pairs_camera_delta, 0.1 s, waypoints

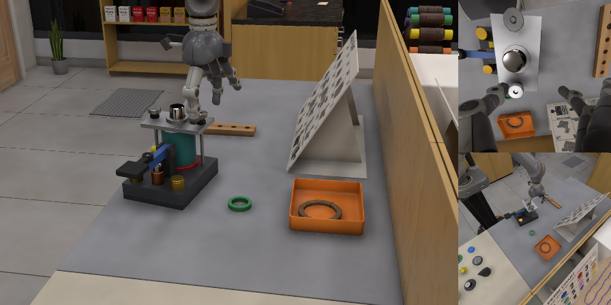R -54 -111 1284, 2 90 44, 38 -41 83, 98, tips 0 -63 176, 30 125 157, 0 58 178, -30 122 159. Base. Camera 625, -2 -91 -42

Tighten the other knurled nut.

position x=-10 y=-13 z=+27 rotation rx=-0.2 ry=-0.3 rz=-0.6 grip=-2 thumb thumb_x=+0 thumb_y=+2 thumb_z=+0 index index_x=+0 index_y=+0 index_z=+0 middle middle_x=+0 middle_y=+0 middle_z=+0 ring ring_x=+0 ring_y=+3 ring_z=-3 | base forward=+0 left=+0 turn_left=+0.0
